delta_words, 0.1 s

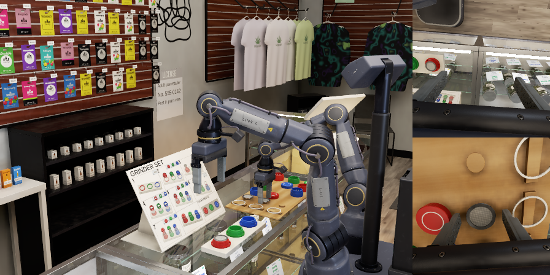R 249 717 1895, 0 100 0, -55 0 -84, 67. L 8 424 1240, 0 100 0, -55 0 -83, 110. Base. Camera 748, 0 23 97, 100 0 0

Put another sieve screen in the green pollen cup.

R close 20
